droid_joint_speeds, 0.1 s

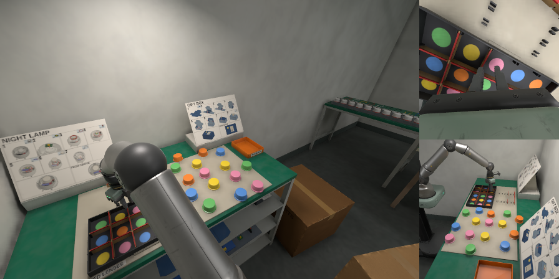R joints -17 42 -3 84 0 52 -18, 623 153 79, 4 -2 -100, 55 -83 4, 21. Torso joints 473. Base. Camera 9 103 708, 73 -45 -52, -52 -85 0

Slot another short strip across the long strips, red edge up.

[0.18, 0.23, 0.16, -0.46, -0.15, 0.14, -0.68, 0.81, 0.000, 0.000, 0.000, 0.00]
